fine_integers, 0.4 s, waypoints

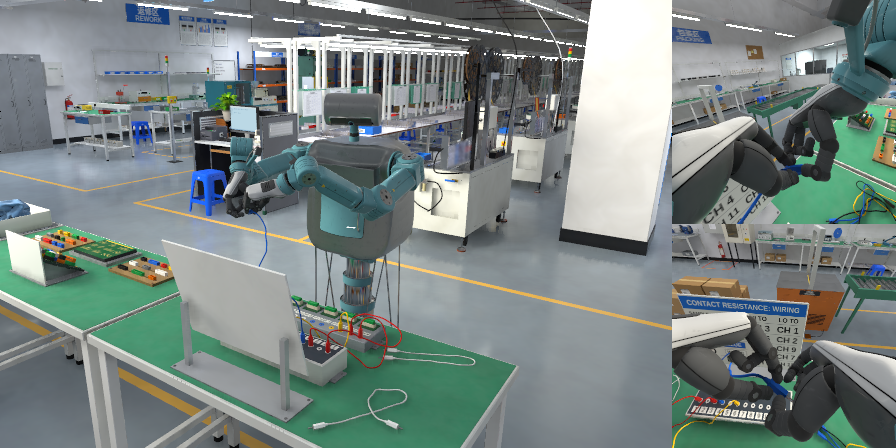R 622 0 401, -11 58 -81, 91 -26 -31, 13, tips 17 28 106, 17 67 108, 7 44 69. L 628 14 419, -17 -59 -79, -87 46 -16, 0, tips 15 -35 124, 16 -56 126, 6 -45 63. Base. Camera 1742 1089 832, -79 -54 -28, -57 82 1
62209,33,40140,-20974,-14386,-3413,1272,1743,2760,10639,1731,6661,10767,672,4404,6948,62845,1444,41891,12812,-22700,6237,23,1481,-3549,12410,1592,-5641,12578,635,-4504,6266,0,0,0

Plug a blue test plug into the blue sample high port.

62419,-1423,42141,-20974,-14388,-3405,1156,1755,2793,10624,1705,6562,10797,602,4385,7433,62851,1440,41992,12767,-22779,6286,0,1589,-4712,12000,1790,-4344,12081,631,-4501,6298,23,57,-7
